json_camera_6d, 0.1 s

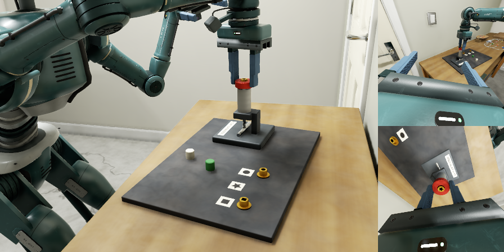R 124 -104 820, 7 92 38, -75 -20 63, 39. L 62 -358 1131, 53 37 -76, -81 48 -34, 110. Base. Camera 380, -6 -92 -39
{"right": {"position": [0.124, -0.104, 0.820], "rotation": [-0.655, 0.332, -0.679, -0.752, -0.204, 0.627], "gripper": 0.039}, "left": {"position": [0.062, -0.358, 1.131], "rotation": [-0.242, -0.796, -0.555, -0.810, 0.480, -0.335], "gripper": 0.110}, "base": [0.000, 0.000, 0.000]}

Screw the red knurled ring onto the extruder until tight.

{"right": {"position": [0.125, -0.102, 0.820], "rotation": [-0.689, 0.320, -0.650, -0.722, -0.219, 0.657], "gripper": 0.033}, "left": {"position": [0.063, -0.358, 1.131], "rotation": [-0.242, -0.796, -0.555, -0.811, 0.480, -0.335], "gripper": 0.110}, "base": [0.000, 0.000, 0.000]}
